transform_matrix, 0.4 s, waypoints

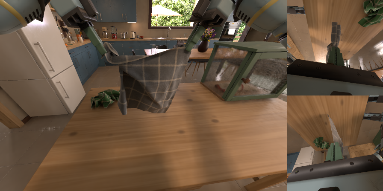R 579 -218 1161, 0 42 -91, -100 0 0, 2. L 583 71 1158, -1 -42 -91, 100 0 -1, 2. Base. Head -8 35. Camera 235 -12 1214, 81 -11 -57, -14 -99 0
right matrix: -0.004 -1.000 -0.001 0.579 -0.908 0.004 0.419 -0.218 -0.419 0.003 -0.908 1.161; gripper: 0.002
left matrix: -0.002 1.000 -0.010 0.583 0.908 -0.003 -0.418 0.071 -0.418 -0.010 -0.908 1.158; gripper: 0.002
base: 0.000 0.000 0.000
head: -0.141 0.610

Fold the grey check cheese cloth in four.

right matrix: -0.004 -1.000 -0.001 0.579 -0.908 0.003 0.419 -0.218 -0.419 0.003 -0.908 1.161; gripper: 0.006
left matrix: -0.001 1.000 -0.010 0.583 0.908 -0.004 -0.418 0.071 -0.418 -0.010 -0.908 1.158; gripper: 0.000
head: -0.140 0.612
